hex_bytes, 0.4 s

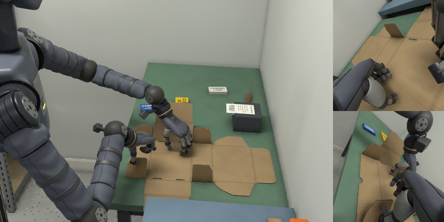R -67 933 1272, 18 98 8, 54 -17 82, 34, tips 18 14 112, 15 82 113, 7 43 75, -10 40 66, -22 39 60. L 52 967 1367, 0 100 1, -85 0 53, 39, tips 14 -20 124, 22 -74 125, 4 -75 125, -12 -76 122, -28 -77 110. Base. Camera 1785, 1 50 86, 100 -2 0

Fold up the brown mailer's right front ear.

8948659C98008008009B27DF7E38098008008008008008008008008008008008008008008008008008008A680D80D7FF7ED7EA806800800800800800800800800800800800800
